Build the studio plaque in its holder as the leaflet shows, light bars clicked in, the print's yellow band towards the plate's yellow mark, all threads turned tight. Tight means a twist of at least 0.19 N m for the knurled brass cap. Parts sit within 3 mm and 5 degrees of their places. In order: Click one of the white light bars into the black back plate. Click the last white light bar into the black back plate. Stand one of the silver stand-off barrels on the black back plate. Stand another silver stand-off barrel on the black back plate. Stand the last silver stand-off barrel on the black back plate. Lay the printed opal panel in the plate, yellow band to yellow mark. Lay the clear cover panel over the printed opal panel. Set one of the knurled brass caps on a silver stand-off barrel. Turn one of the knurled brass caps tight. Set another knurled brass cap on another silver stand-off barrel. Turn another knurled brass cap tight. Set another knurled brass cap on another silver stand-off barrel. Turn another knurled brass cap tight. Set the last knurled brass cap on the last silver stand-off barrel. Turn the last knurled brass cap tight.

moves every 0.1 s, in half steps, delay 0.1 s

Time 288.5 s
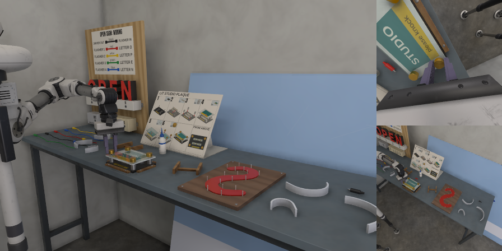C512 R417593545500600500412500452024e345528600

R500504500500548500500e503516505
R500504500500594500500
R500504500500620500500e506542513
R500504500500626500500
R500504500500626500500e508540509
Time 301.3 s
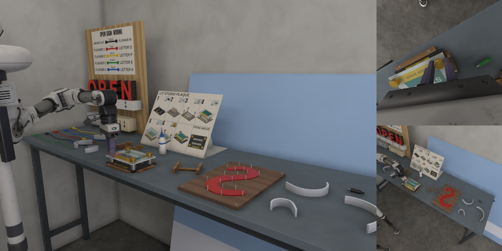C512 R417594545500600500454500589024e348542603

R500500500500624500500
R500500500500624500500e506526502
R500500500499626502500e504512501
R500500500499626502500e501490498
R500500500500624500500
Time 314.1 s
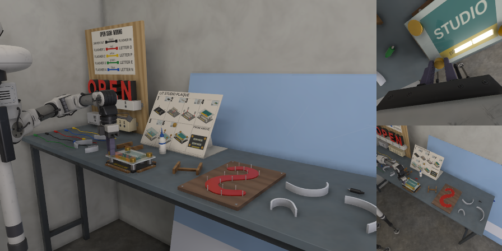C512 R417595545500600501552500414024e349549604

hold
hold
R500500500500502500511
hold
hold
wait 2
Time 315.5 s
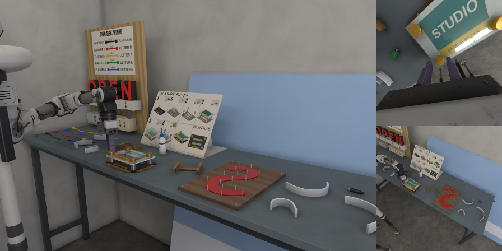C512 R417589545501600500544500410035e349547604

R500418500e494436485
R498420499e500456487
R499432502e501468490
R500450500
R500476500
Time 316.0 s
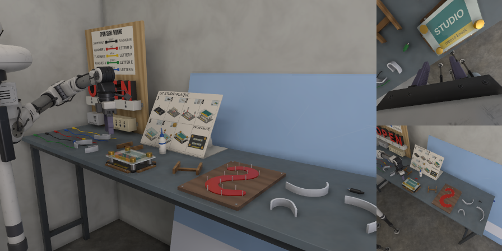C512 R417570545501600501544500410050e348533601

R500492500
hold
hold
hold
hold
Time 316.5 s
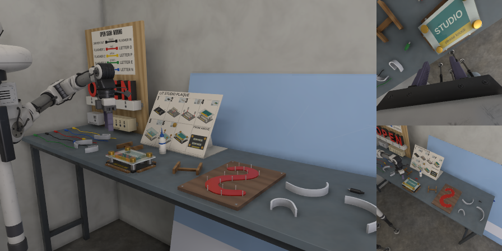C512 R417568545501600500544500410050e348531600

hold
hold
hold
hold
hold
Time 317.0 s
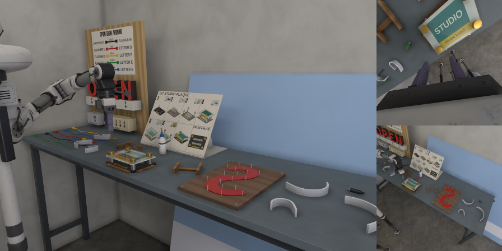C512 R417568545501600500544500410050e348531600

done
